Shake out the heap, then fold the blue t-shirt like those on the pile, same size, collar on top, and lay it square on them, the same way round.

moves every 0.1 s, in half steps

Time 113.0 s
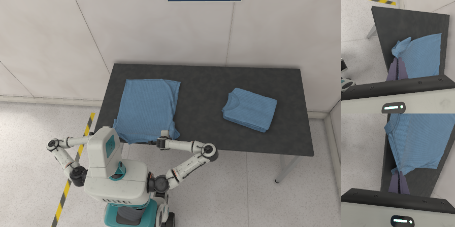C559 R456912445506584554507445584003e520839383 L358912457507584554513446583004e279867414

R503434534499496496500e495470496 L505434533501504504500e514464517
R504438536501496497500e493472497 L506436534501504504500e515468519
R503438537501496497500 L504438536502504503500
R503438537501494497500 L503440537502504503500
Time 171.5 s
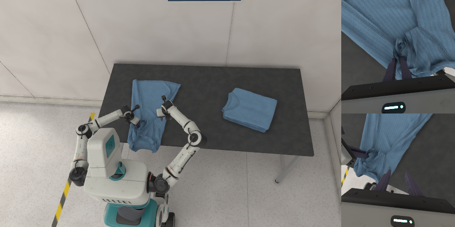C559 R453897471486596522598511515051e504821394 L392937481507599508580499440014e324865436

L498500501500498500497
L500500500500498500497
L500500500
hold
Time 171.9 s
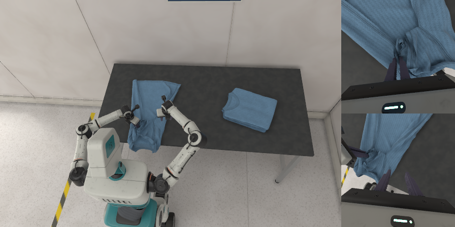C559 R453897471486596522598511515051e504821394 L392937481507599508580499440011e324865436

L500500500500502500495
L500500500500500500495
hold
hold
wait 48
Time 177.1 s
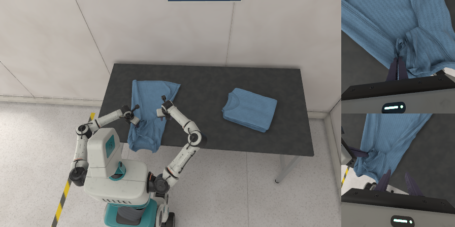C559 R453897471486596522598511515051e504821394 L392937481507599508580499440004e324865436

L505482497500504500500
L508464494499508498500
L512458492501508497500
L510458493501506497500
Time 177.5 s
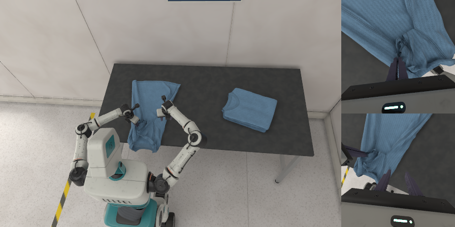C559 R453897471486596522598511515051e504821394 L394930480508599508578499437004e323862436

L510456493499508498500
L510460493499508498500
L507476496
hold
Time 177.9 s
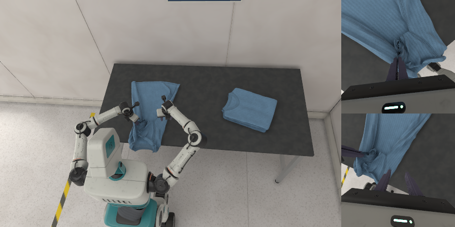C559 R453897471486596522598511515051e504821394 L396922478510599508575498433004e323858436

hold
hold
hold
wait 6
L491524504500498500500
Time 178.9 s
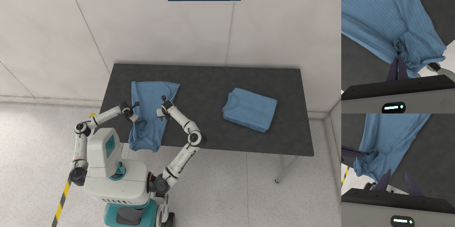C559 R453897471486596522598511515051e504821394 L396923478510599508575498433004e324859436

L482546509501494502500
L478550510499492503500
L482542509499492503500
L487532506499492503500
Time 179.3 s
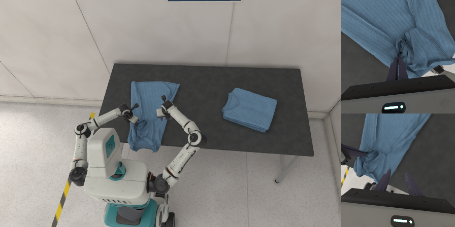C559 R453897471486596522598511515051e504821394 L392932480508599508578499437004e322863436

L492520503501494502506
L496510501501496502500
hold
hold
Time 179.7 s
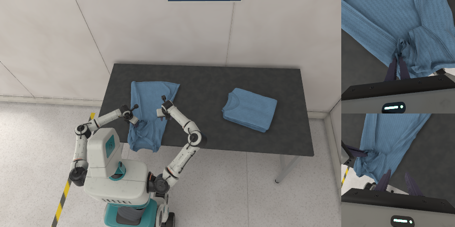C559 R453897471486596522598511515051e504821394 L390935481506599508580500440010e322864436

L501500502500500500511
hold
L500500500500500500511
hold
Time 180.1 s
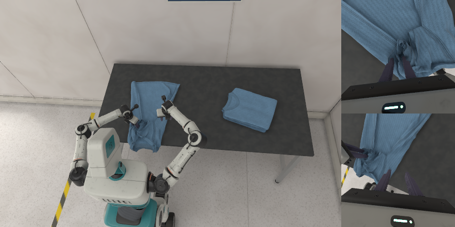C559 R453897471486596522598511515051e504821394 L391935481506599508580500440032e322864436

L500498500
hold
hold
hold
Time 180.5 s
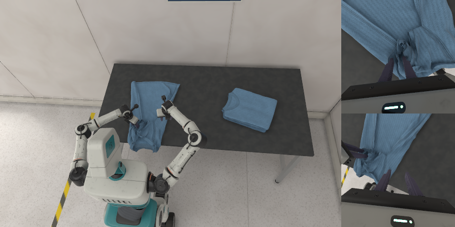C559 R453897471486596522598511515051e504821394 L391935481506599508580500440032e322864436

L502488499
L502480496500500500494
L503486493
L504498492
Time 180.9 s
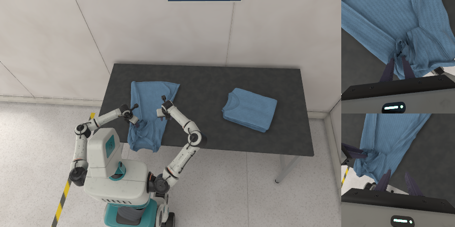C559 R453897471486596522598511515051e504821394 L391932480506599508580500440026e322863436

L504510495
L502518499
L500514500
hold
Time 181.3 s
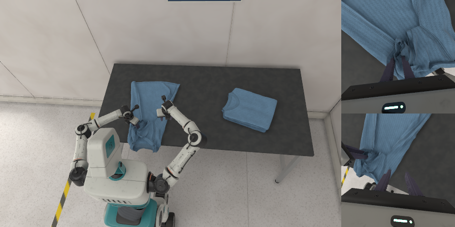C559 R453897471486596522598511515051e504821394 L392935479506599508580500440026e323864436

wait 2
L500500500500500500490
L500500500500500500490
L500500500500500500490
hold
L500500500500500500494
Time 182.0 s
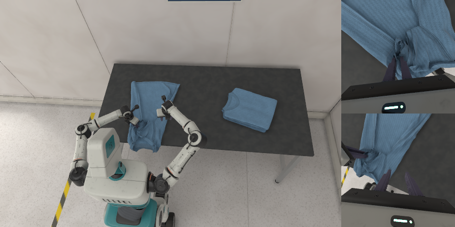C559 R453897471486596522598511515051e504821394 L392935479506599508580500440016e323864436

hold
hold
hold
hold
hold
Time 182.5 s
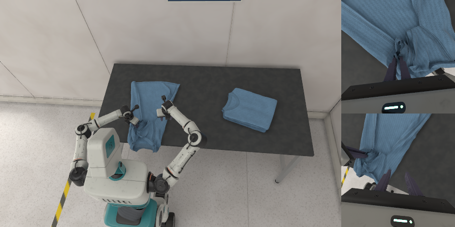C559 R453897471486596522598511515051e504821394 L392935479506599508580500440013e323864436

L500500500500500500494
L500500500500500500494
hold
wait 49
L509480496501506497500
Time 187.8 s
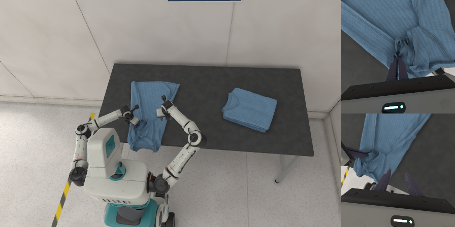C559 R453897471486596522598511515051e504821394 L392935479506599508580500440005e323864436

L518458491499510496500
L520448487501510497500
L519452489501510497500
L513472494499508498500
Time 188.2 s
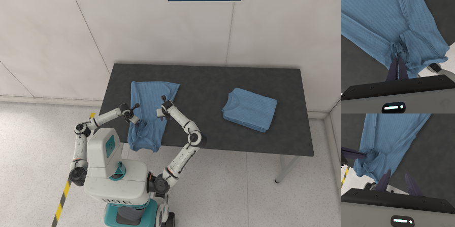C559 R453897471486596522598511515051e504821394 L396925477510599508575498434005e323860436

hold
L500500500
hold
hold
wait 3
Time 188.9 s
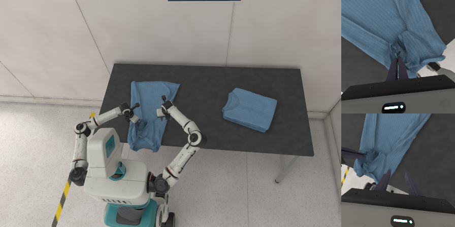C559 R453897471486596522598511515051e504821394 L396924477510599507574498433005e323859436

L523498487502508496500
L543496474503518493500
L549496470503522493500
L544500473500522493500
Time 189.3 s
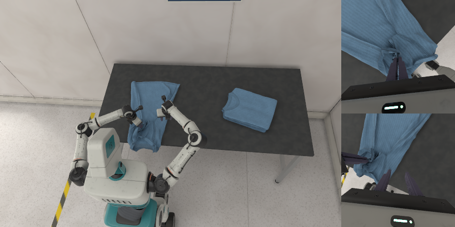C559 R453897471486596522598511515051e504821394 L405923472515599508565496424005e325860437

L542504472501520494500
L537508473502516496500
L533518473502514496500
L532526476501516494500
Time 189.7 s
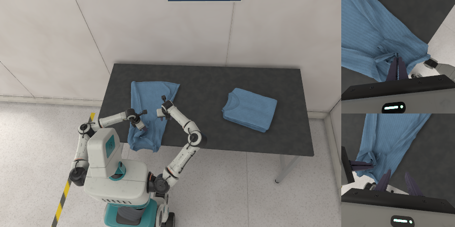C559 R453897471486596522598511515051e504821394 L413926466519598507554495416005e328862437

L529532478502516496500
L524532479502514496500
L514520486
hold
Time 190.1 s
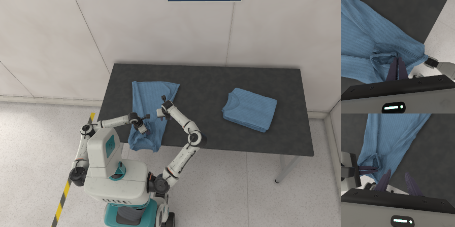C559 R453897471486596522598511515051e504821394 L417931462522597506547495412005e330866436

hold
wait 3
L502500499500500500508
L503500498500500500521
hold
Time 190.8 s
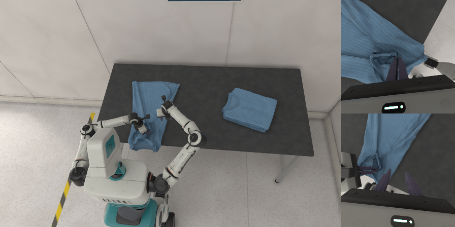C559 R453897471486596522598511515051e504821394 L417931462522597506547495412005e330866436

hold
hold
hold
hold
L500498500
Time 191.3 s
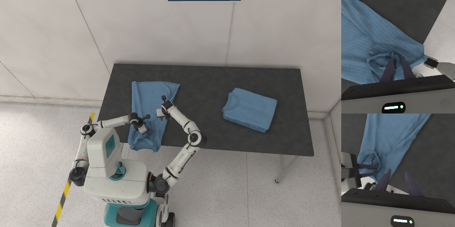C559 R453897471486596522598511515051e504821394 L417931462522597506547495412026e331866436

L500486500
L500466500500500500504
L499442498
L499432498
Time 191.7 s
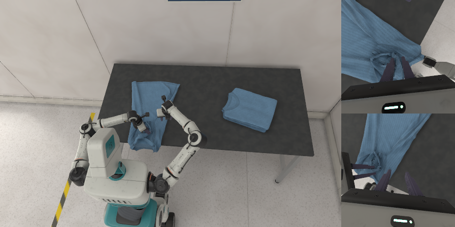C559 R453897471486596522598511515051e504821394 L417922462522597506547495412026e330862437

L500454500
hold
hold
hold
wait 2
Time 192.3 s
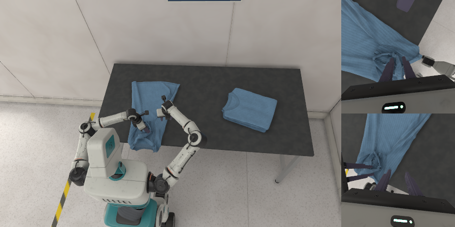C559 R453897471486596522598511515051e504821394 L417918462522597506547495412030e331859437

L472478512502488499504
L442458524502474499507e450472497
R500500500 L430452532502470499500
L433458533500470500510
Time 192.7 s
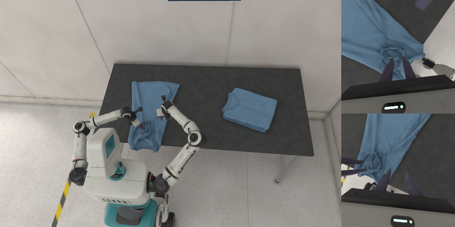C559 R453897471486596522598511515051e504821395 L407911466522597511560495420035e322855436

L437464535500470500500
L438468537502470499503
L440472540506472498500
L441476544509472499500
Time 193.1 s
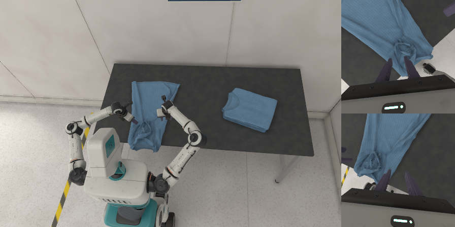C559 R453897471486596522598511515051e504821394 L393903475520596517577496436043e312851434

L442478546509472499500
L443480548509472499505
L443482552509472499500
L446484555511472498500
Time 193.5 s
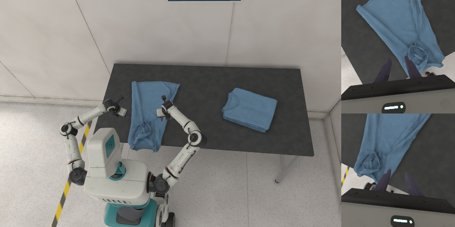C559 R453897471486596522598511515051e504821394 L380899485516595528589499454048e305850431

L447488557511472498500
L452492554509474499500
L469496533507484500500
L489500509503494501503
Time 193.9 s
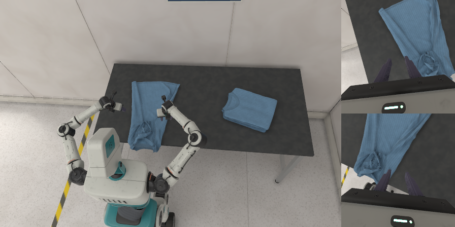C559 R453897472486596522598511515051e504821394 L371897496512592536596500471048e302849430

L500500500
hold
hold
hold
hold
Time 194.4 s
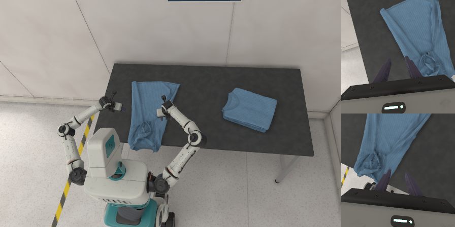C559 R453897471486596522598511515051e504821394 L370897496511592536596500471051e302849430

B503500500
B513500500
B528500500
B541500500
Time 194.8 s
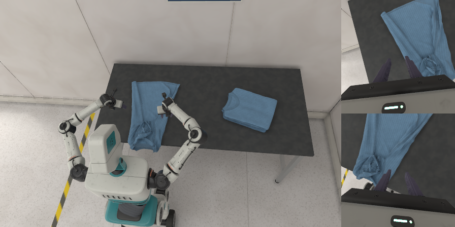C559 R454897479486596523598511515051e505821400 L371897504511592537596500471051e303849436

B551500501
B556500501
B558500501
B556500500
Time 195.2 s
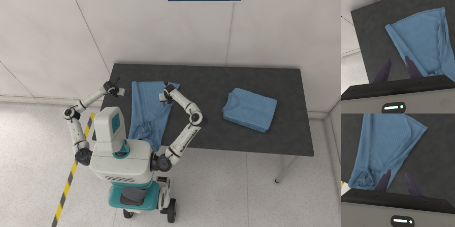C559 R456897505486596522598511515051e507821425 L374897529511592536596500471051e305849460

B550500500
B541500500
B529500501
B515500500
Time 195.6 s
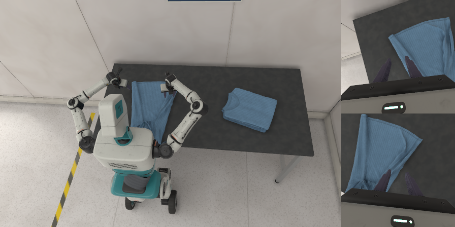C559 R458898522485596522598511515051e509821444 L376897546511593536596500471051e307849479

hold
hold
hold
hold
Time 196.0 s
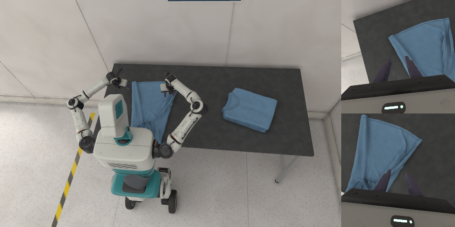C559 R458897521486596522598511515051e509821444 L376897545511592536596500471051e307849479

hold
hold
hold
R500504500 L500504500
R500516500e500516500 L500516500e500516500
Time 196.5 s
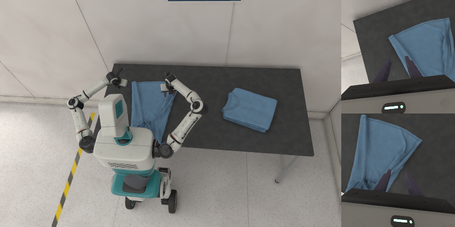C559 R458898521486596522598511515051e509821444 L376898545511592537596500471051e307849479

R500534500e500534500 L500532500e500534500
R500546500e500544500 L500546500e500544500
R500552500e501546502 L500552500e500546500
R500546500e501544502 L500548500e500544500
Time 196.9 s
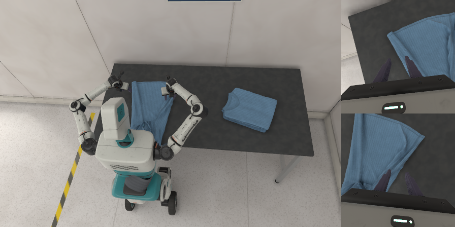C559 R458909521486596522598511515051e510830445 L376908545511593536596500471051e307858479

R501540502e500540500 L500542500e500540500
R501538502e500540500 L500538500e500540500
R500536500e500538500 L500534500e500538500
R500524500e499532498 L500524500e503532501
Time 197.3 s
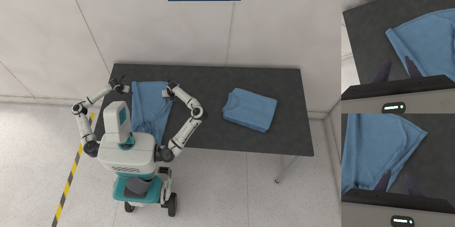C559 R458917521486596522598511515051e510839445 L376917545511592536596500471051e307867479

hold
L500500500
R499500498
L500504500
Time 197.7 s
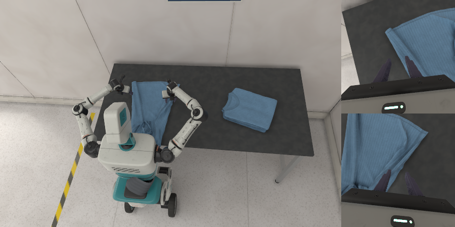C559 R458917521486596522598511515051e509841444 L376917545511592537596500471051e307869479

hold
R503500508503502501500 L501500504502498499500
R509492535512508497500 L502492521509496499500
R514486558523512494500 L503486537515492497500
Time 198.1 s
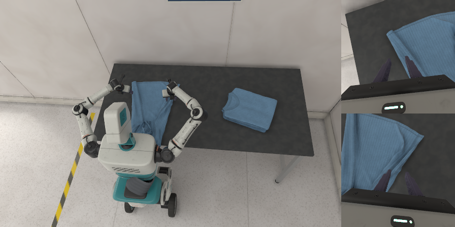C559 R460916526488595529599509511051e509841445 L376916549511591541596500473051e307869480

R515484567526514495500 L502484542517492496500
R518484567526516495500 L501482540518492498500
R519484564526516495500e494506509 L502482542519490497500
R519482564527514494500e494508509 L502482542518490495500
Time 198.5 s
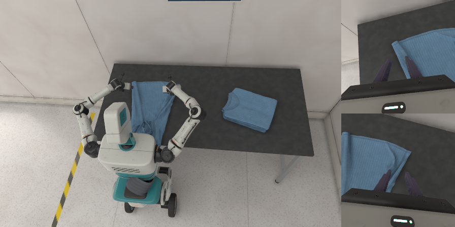C559 R464912541496588548600504501051e507840446 L376912558510584553598501481051e309869480

R517482565527514494500 L501484540518492495500
R517480565527516494500 L501482540519492497500
R519480564526516495500e489512517 L501484540518492498500
R516484557524512496500e492516517 L502486535515492497500
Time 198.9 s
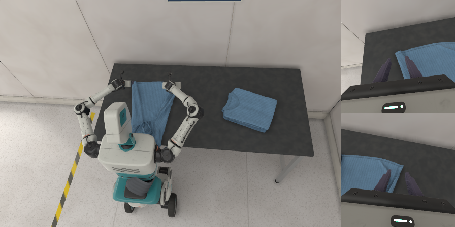C559 R468908555506577564600501490051e504842450 L376908567508576564599500487051e310869481

R509492532e497508507 L502492521
R500496507504502499500e499502503
hold
R502500499
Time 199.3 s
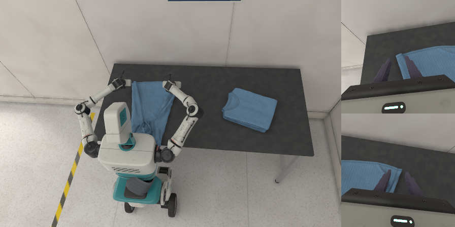C559 R468907557508574566599500488051e503843451 L377907568508575566599500488051e311869481

hold
R500500500
L499500498
hold
hold
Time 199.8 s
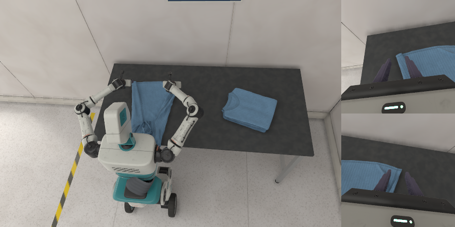C559 R468907558508574566599500488051e503843451 L377907568508575566599500488051e311869481

R506522513497496495500 L511524512499506506496
R509544525494490492500 L520548523498514511493
R512554528494488492500 L523556528497516514500
R511548527496490491503 L519548526497516514490
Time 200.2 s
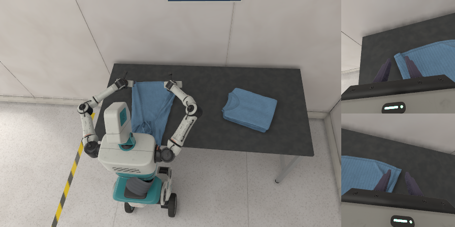C559 R470915562507576564600495494051e502847455 L380916572508576564598507480051e316872483

R508544523496490491500 L517542522499516513500
R507542522494488492500 L514542522499516513500
R506540520494488492500 L512540518497516514497
R504538517496490493500 L508534516497516514500
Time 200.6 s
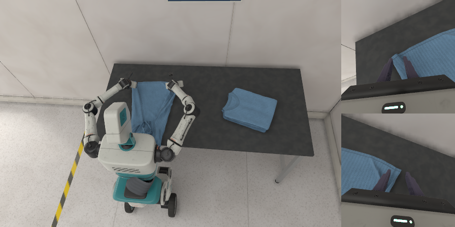C559 R472925567507578562599488503054e498853459 L383925577507579561593517468038e323875485

R503536515 L504532514500510507500
R502534513 L503530515
R502532513 L500528514
R503530512 L502524511500500500500
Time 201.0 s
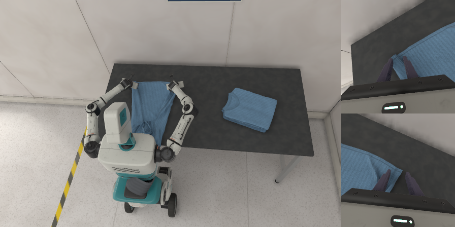C559 R472933570507579561599487505054e496859462 L384932580507579561591519464038e326878485

R501528509 L503522508
R500524507 L500518507
R501514504 L501510504
R502512499499500498500
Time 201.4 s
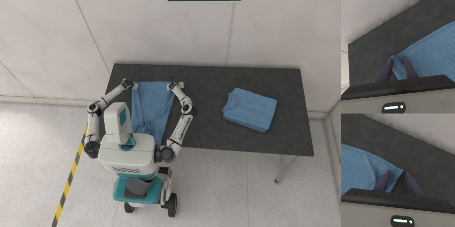C559 R472936572507578562599487505054e495862463 L384936582507579561591520464038e328880486

R502512499
hold
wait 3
L501502504
hold
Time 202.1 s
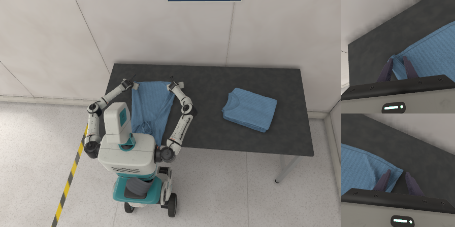C559 R472936572507578562599487505054e495862463 L384936582507579561591520464038e328880486

hold
hold
R502512499498506501500 L500500500499488496500
R502512499499512506500 L498500501499478488500
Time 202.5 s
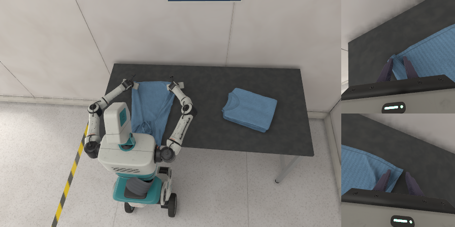C559 R472936572507578562599489503054e494862464 L384935582506579561594517469038e329880486

R502510499500514507500 L498500504500474486500
R502510499500516507500 L497502502499474488500
R502508499500516507500 L498502501499474488500
R500508500500516507500e487496506 L498502501498474487500
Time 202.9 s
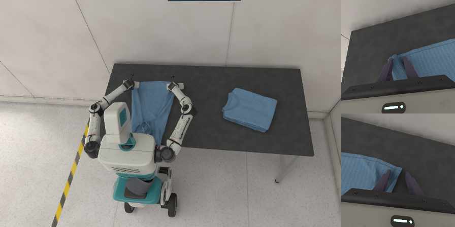C559 R472937572509578561600496491054e494862464 L384936582502579562599507489038e331881486

R500506500500514507500 L498502501498474487500
R500506500500514507500 L498502501499478488500
L498502501500486493500
hold
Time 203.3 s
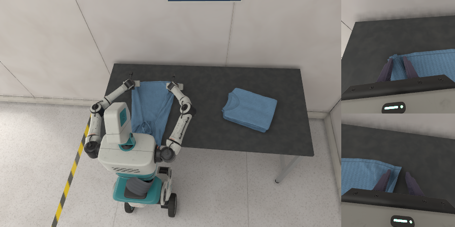C559 R472937572510579561599500484054e493861464 L383936582499579561600500502038e333881486

hold
R502504499500500500482 L500500500500500500488
hold
L500500500
hold
